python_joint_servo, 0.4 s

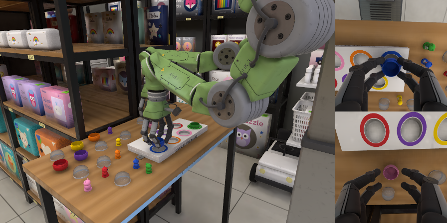R joints -19 1 60 32 142 114 71, 530 -44 55, 0 0 -100, 0 100 0, 46, tips 19 -31 147, 18 31 146, -18 31 147, -18 -31 147. L joints -15 -40 59 86 47 -131 -27, 355 123 53, 1 0 -100, -1 100 0, 26, tips 19 21 146, 18 -21 146, -18 -22 146, -18 22 146. Torso joints 776. Base. Camera -105 649 403, 59 -74 -33, -79 -62 -2
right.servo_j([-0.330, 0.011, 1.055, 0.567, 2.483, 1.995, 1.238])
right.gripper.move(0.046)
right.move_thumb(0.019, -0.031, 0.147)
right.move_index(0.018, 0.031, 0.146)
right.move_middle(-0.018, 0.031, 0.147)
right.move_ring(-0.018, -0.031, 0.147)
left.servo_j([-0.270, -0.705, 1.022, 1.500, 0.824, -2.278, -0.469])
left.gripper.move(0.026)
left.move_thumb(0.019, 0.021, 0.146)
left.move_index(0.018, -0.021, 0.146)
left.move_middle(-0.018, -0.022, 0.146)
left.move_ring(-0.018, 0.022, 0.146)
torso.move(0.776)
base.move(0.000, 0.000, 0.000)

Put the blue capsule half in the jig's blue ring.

right.servo_j([-0.328, 0.035, 0.979, 0.569, 2.520, 1.923, 1.274])
right.gripper.move(0.042)
right.move_thumb(0.019, -0.028, 0.147)
right.move_index(0.018, 0.028, 0.146)
right.move_middle(-0.018, 0.028, 0.147)
right.move_ring(-0.018, -0.028, 0.147)
left.servo_j([-0.269, -0.690, 0.982, 1.496, 0.793, -2.230, -0.501])
left.gripper.move(0.011)
left.move_thumb(0.018, 0.017, 0.145)
left.move_index(0.018, -0.017, 0.145)
left.move_middle(-0.018, -0.017, 0.145)
left.move_ring(-0.018, 0.018, 0.145)
